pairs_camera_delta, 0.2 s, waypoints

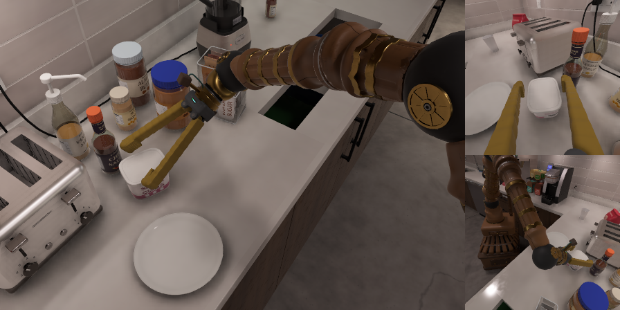R -226 20 963, -73 68 9, -53 -65 55, 110. Camera 833, 1 -65 -76

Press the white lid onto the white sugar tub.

position x=+4 y=-14 z=-13 rotation rx=+1.0 ry=+0.0 rz=+0.7
